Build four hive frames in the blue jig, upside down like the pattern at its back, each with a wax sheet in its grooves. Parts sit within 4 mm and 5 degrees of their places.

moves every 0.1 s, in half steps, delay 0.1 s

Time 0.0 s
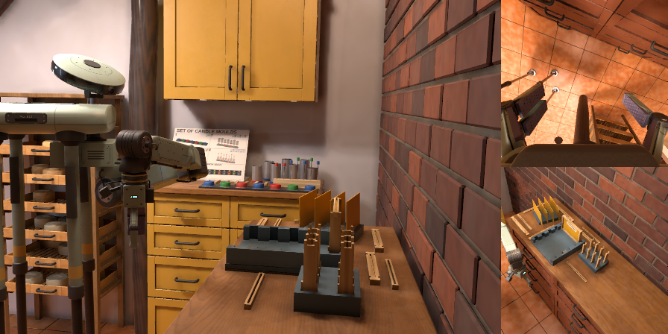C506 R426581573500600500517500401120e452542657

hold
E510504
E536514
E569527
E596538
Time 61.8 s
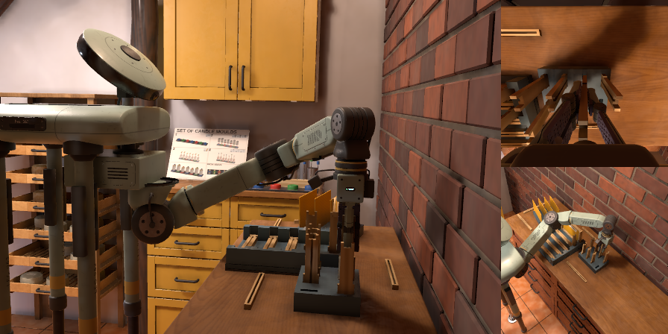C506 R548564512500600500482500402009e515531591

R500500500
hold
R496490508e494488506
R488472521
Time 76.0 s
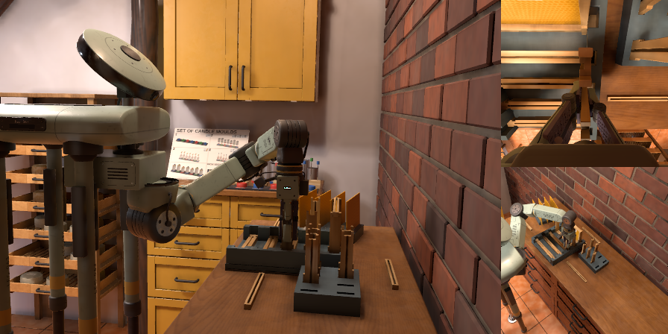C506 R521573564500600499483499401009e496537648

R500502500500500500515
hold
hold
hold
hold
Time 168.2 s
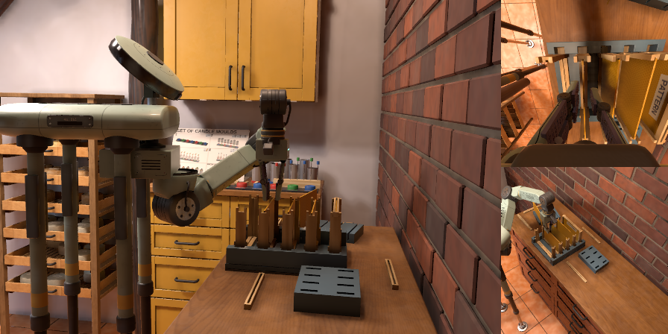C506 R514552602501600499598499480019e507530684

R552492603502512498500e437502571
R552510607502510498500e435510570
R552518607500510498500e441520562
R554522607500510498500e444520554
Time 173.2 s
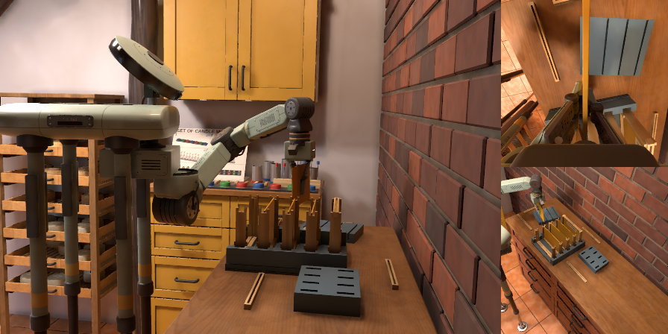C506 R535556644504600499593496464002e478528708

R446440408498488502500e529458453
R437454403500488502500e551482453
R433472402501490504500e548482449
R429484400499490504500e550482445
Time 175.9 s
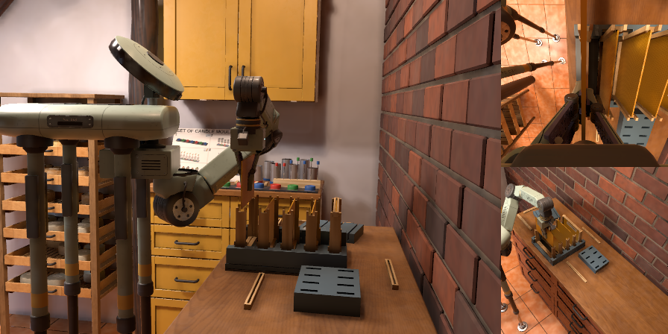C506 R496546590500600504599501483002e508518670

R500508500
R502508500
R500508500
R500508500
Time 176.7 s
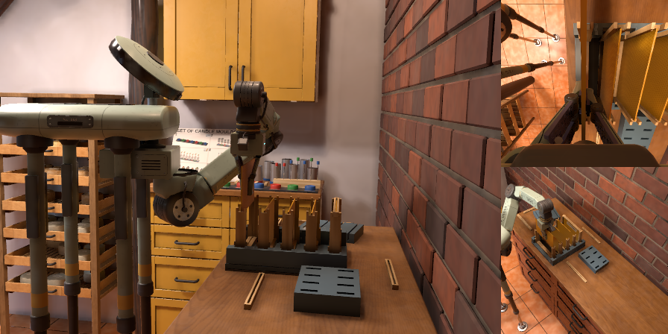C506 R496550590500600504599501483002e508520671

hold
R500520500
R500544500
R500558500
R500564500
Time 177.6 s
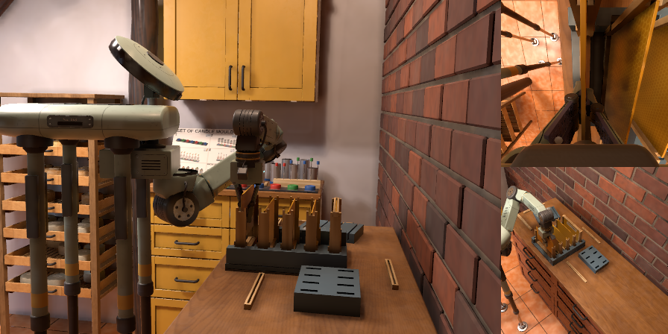C506 R496569590500600505599501483002e512527674

R500530500
R500518500
R500508500
hold
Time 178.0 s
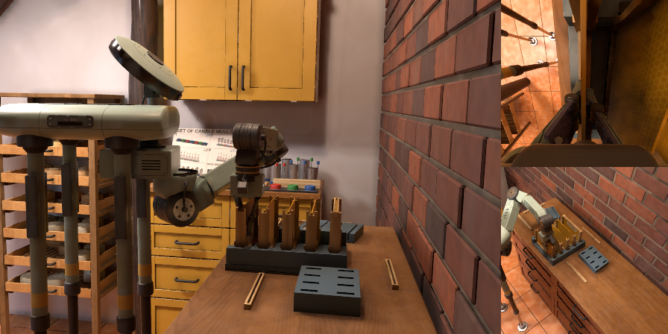C506 R496577590500600504599501483002e513530675

hold
R500500500
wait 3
R500500500500500500513
hold
hold
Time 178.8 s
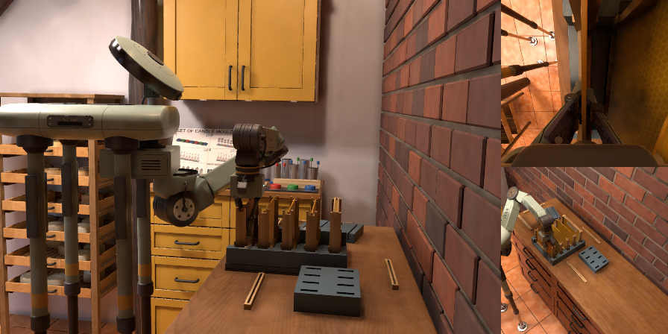C506 R496577590500600504599501484004e513530675

hold
hold
hold
R500492502
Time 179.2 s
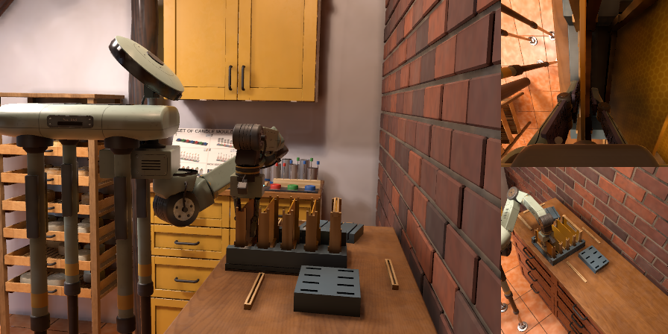C506 R496577590500600504599501483019e513530675

R497470505
R497442509500494500500
R498412512500484500500
R504398512500472502500e477464498
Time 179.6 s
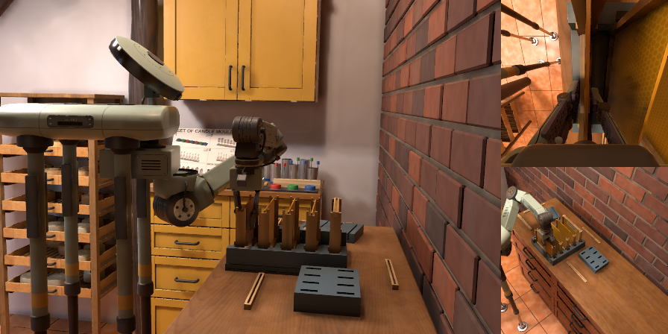C506 R496570591500600504599501485019e511527675

R515406504500456502500e488472488
R525428494500444502511e491478485
R533452489500440502500e495484485
R540468485500436500500e501490484
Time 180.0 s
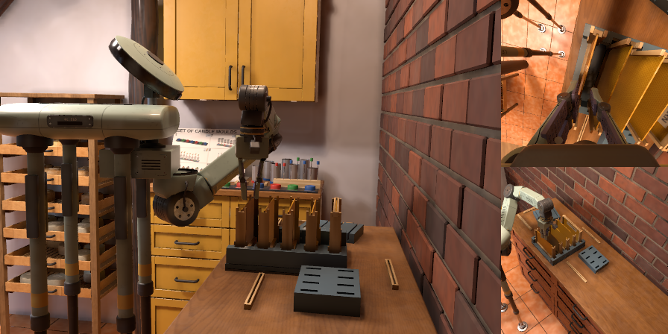C506 R499550592498600503599502516021e508521674

R546482482498436500500e506496485
R549490480498436500500e506498485
R553496479498436500500e509502482
R561496478498438500500e513504480
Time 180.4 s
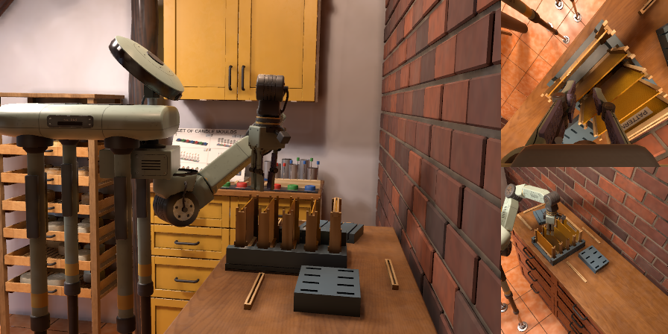C506 R508545588496600500580503560030e508520670

R569496476498438498500e518506475
R577496475498438498500e512498474
R583494474498442498500e517504467
R591494475498442498500e518506461
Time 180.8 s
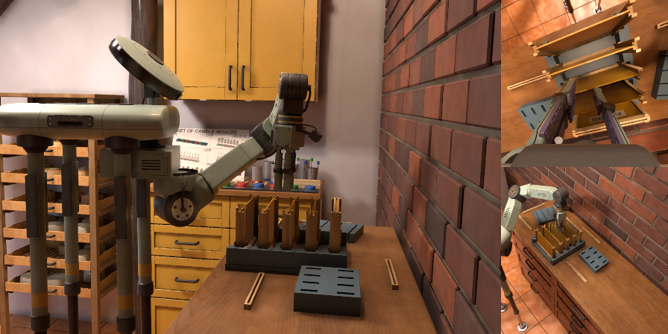C506 R523544583496600497543504590030e511520665

R593500474498444498500e512498462
R593506474500444498500e508494460
R593512474499444496500e521512456
R587522475497444496500e524524460
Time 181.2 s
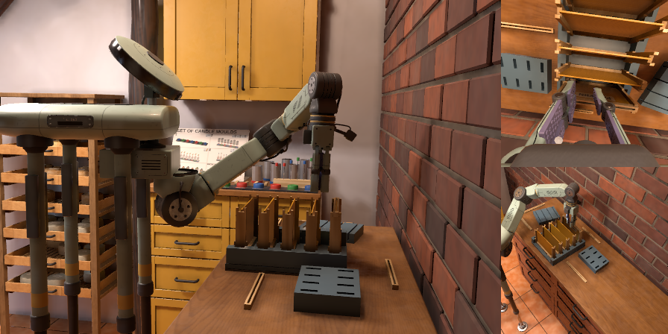C506 R544544577497600495499505600030e515520656

R583534476497440496500e518518465
R573540476499440496500
R565548477499440496500
R560556480497440496500
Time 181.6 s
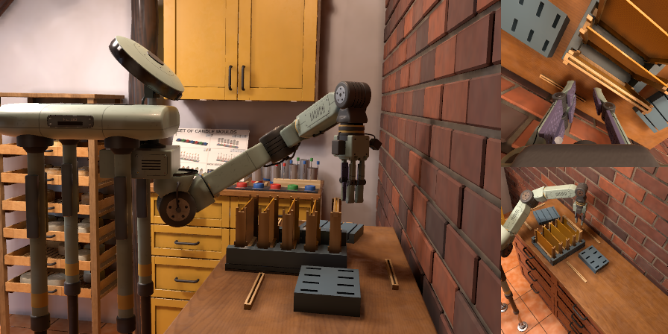C506 R562550572501600494456505590030e519524647

R556560481497440496500
R551562479499440496500
R547566480499440496500
R544570483499442496500
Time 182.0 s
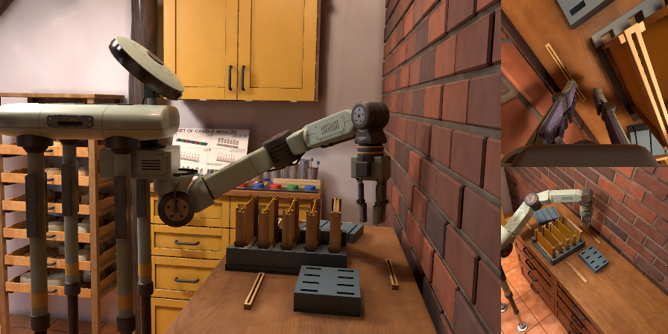C506 R574563567505600495420507560030e522528641

R538568486499448496500
R530558487500456498500
R519544493500470498500
R512532496500484498500
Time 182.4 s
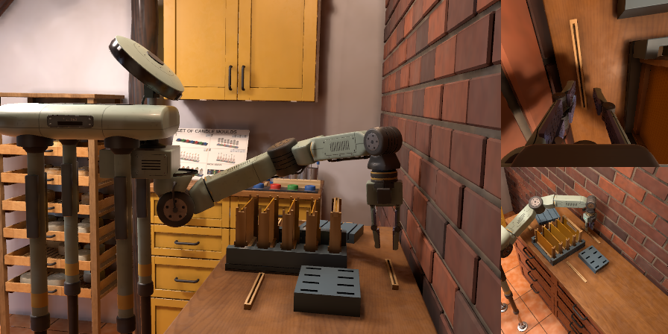C506 R583577564508600498403508524030e525533636

R506514499500494498500
hold
hold
R502524500
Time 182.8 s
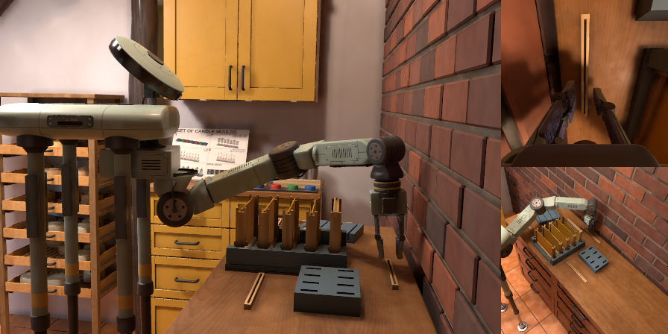C506 R584581564509600499402509517030e525535636

R504546499
R504546499
R502532498
R500516500
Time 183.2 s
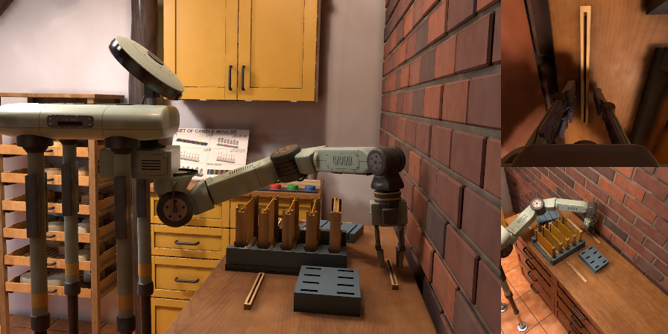C506 R585589563509600499402509517030e527538637

R500506500
hold
R500500500500500500470
hold
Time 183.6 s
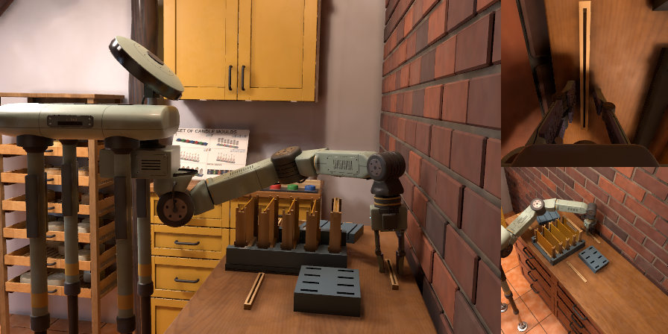C506 R585591563509600499402509517030e527539637

hold
hold
hold
hold
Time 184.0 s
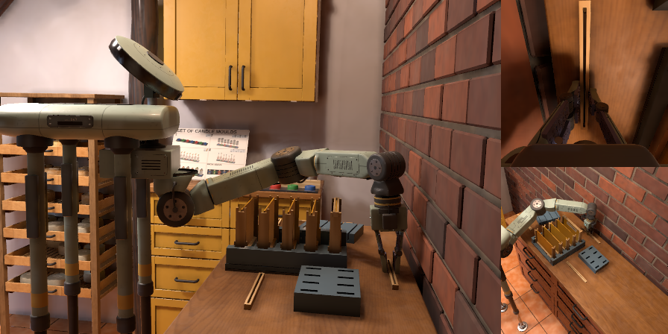C506 R585591563509600499402509517014e527539637

hold
hold
R500496500
R498480500
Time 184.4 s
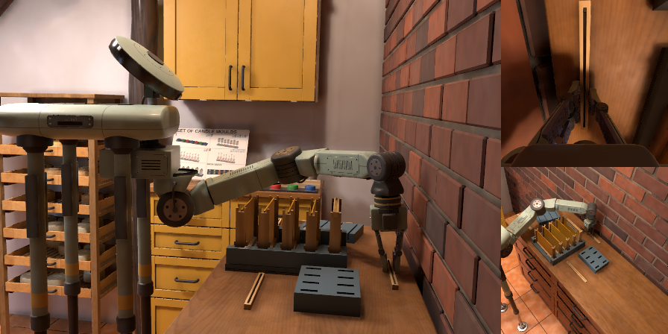C506 R585591563509600499402509517013e527539637

R496464499
R496454499
R496452501
R496470501
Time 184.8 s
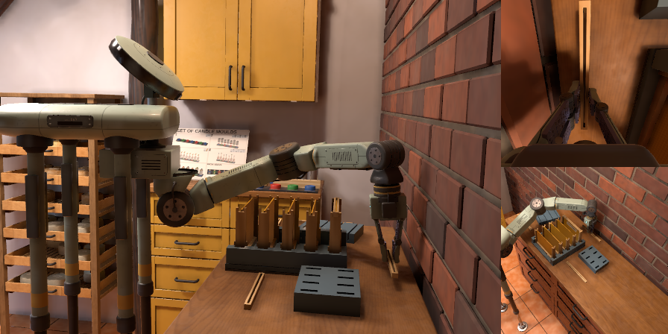C506 R584583563509600499402509517013e526536636

hold
hold
hold
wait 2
R491484508
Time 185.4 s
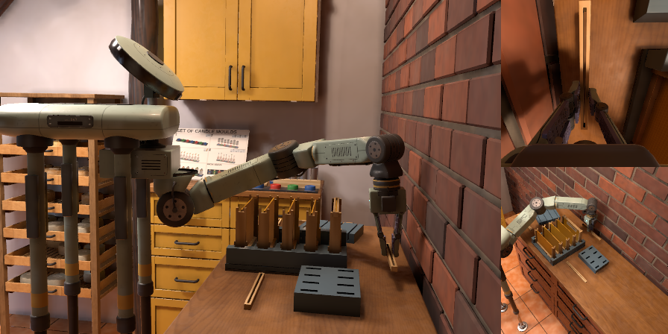C506 R584580563509600499402509517013e525534635

R481464517
R466438526e487474533
R455422532e488480536
R452412538500500502500e482472537
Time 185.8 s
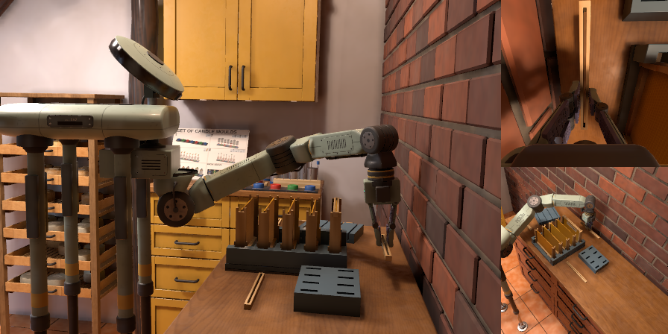C506 R580573567509600499402510517013e523531640

R448410541e474462537
R438418545
R425432549e474474553
R415458551501500504500e483496566
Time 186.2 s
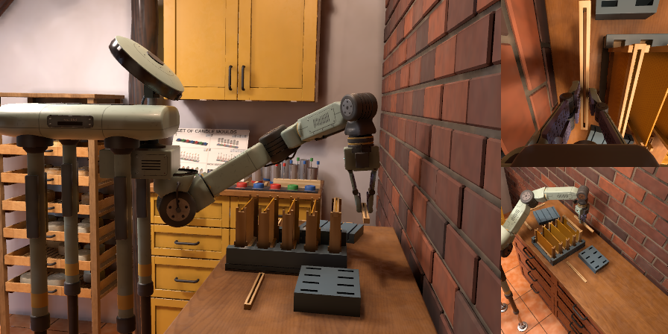C506 R568554576510600498402510517013e518523650

R409482552e478498573
R412502547e475498569
R421514539e478502560
R443518526
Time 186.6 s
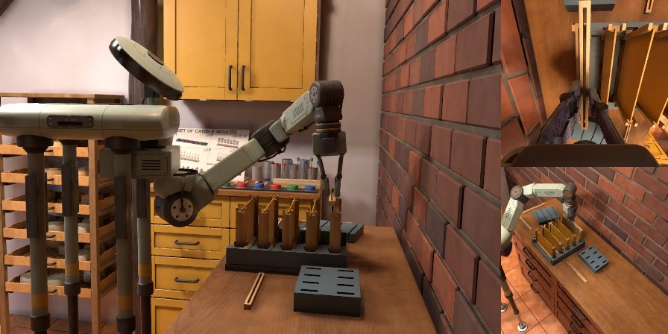C506 R549548587509600498402509517013e512522665

R466514516
R485508507
hold
R498500500
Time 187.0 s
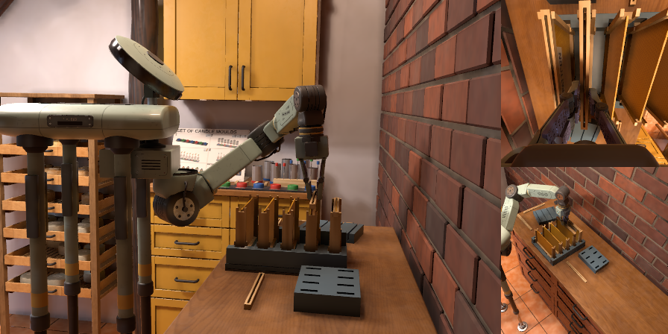C506 R540551591508600499402508517013e510522672

hold
R500500500
R500502500500500498500
R500504500
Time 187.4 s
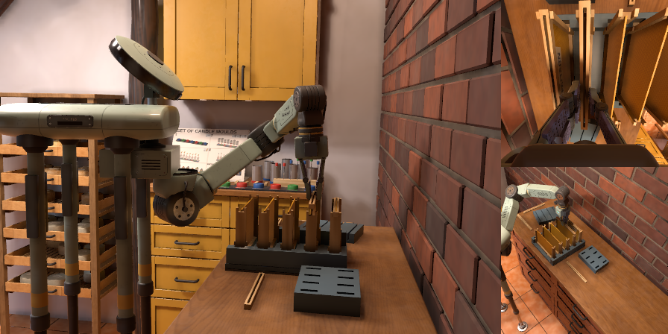C506 R540551591508600499402508517013e510522672

R500508500500500498500
R500510500
R500512500
R500510502
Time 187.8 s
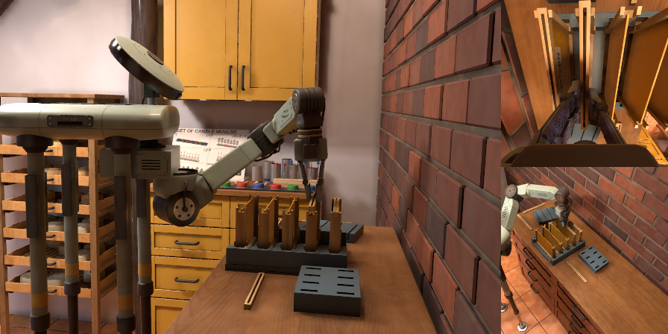C506 R540553591509600499402509517013e510523673

R502510502
R500510500
hold
R500502500
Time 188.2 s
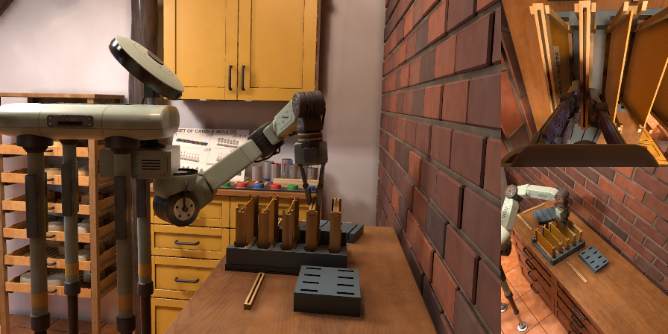C506 R540555591509600498402509517013e510523674

hold
hold
R500502500500500500517
hold
